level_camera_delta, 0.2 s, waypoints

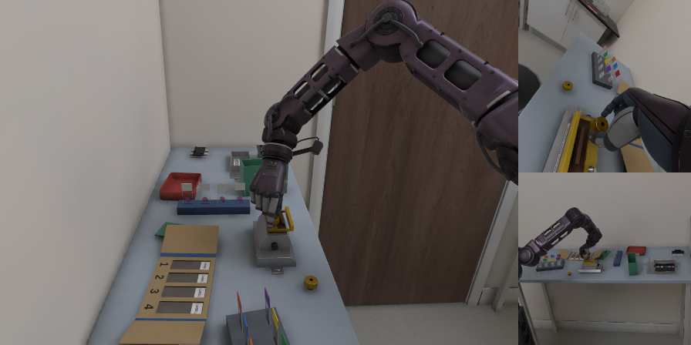R 39 384 634, 0 100 0, -30 0 -95, 18, tips 17 19 104, 14 61 105, 5 37 56, -8 36 49, -18 34 45. Base. Camera 476, 1 41 91, 100 -3 0

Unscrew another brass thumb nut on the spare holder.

R499500499500558500504t495497501i499501500m500499505r500498505l500499503 B500500500
